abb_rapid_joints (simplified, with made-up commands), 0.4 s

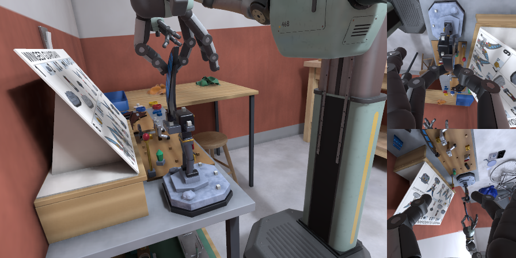R joints 140 72 -126 99 -72 41 -36, 519 -349 347, 17 56 -81, -95 31 1, 65, tips 0 -43 145, 23 101 131, 0 40 147, -23 101 131. L joints 126 32 -127 78 -67 50 -47, 603 208 311, -8 -34 -94, 99 -9 -5, 2, tips 0 10 143, 23 -77 145, 0 -9 146, -23 -77 145. Torso joints 748. Base. Camera 706 629 345, -29 -89 -34, -94 34 -8
T_ROB_R: MoveAbsJ [139.9,72.0,-125.6,98.8,-71.7,41.5,-36.4], v10, fine, tool0;
T_ROB_R: g_MoveTo 65.1;
T_ROB_R: Set_thumb [0.0,-42.6,145.1];
T_ROB_R: Set_index [23.0,101.0,130.7];
T_ROB_R: Set_middle [0.0,40.2,146.5];
T_ROB_R: Set_ring [-23.0,101.0,130.7];
T_ROB_L: MoveAbsJ [125.5,32.5,-127.3,78.2,-66.9,49.9,-47.2], v10, fine, tool0;
T_ROB_L: g_MoveTo 1.7;
T_ROB_L: Set_thumb [0.0,10.4,143.5];
T_ROB_L: Set_index [23.0,-76.8,144.9];
T_ROB_L: Set_middle [0.0,-9.0,146.2];
T_ROB_L: Set_ring [-23.0,-76.9,145.1];
Set_torso [747.9];
Set_base [0.0,0.0,0.0];

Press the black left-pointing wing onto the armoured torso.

T_ROB_R: g_MoveTo 64.6;
T_ROB_R: Set_thumb [0.0,-42.2,145.1];
T_ROB_R: Set_index [23.0,103.0,129.3];
T_ROB_R: Set_middle [0.0,40.0,146.3];
T_ROB_R: Set_ring [-23.0,103.0,129.3];
T_ROB_L: MoveAbsJ [124.7,32.9,-127.0,78.6,-66.3,49.1,-46.9], v30, fine, tool0;
T_ROB_L: g_MoveTo 0.0;
T_ROB_L: Set_thumb [0.0,-2.0,137.8];
T_ROB_L: Set_index [23.0,-76.9,144.8];
T_ROB_L: Set_middle [0.0,18.7,129.2];
T_ROB_L: Set_ring [-23.0,-77.0,145.0];
